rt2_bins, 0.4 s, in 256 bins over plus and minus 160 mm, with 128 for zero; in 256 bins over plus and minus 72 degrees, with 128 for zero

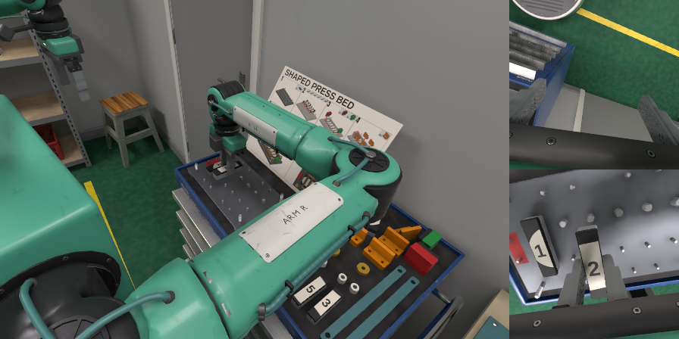R 521 72 79, -2 -1 -100, -19 -98 1, 21. L 297 380 275, 0 0 -100, 0 100 0, 110. Base. Camera 108 -388 593, 58 50 -64, 69 -73 5

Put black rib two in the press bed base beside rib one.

0 142 150 108 128 128 128 229 128 128 128 128 128 128 0 128 128 128
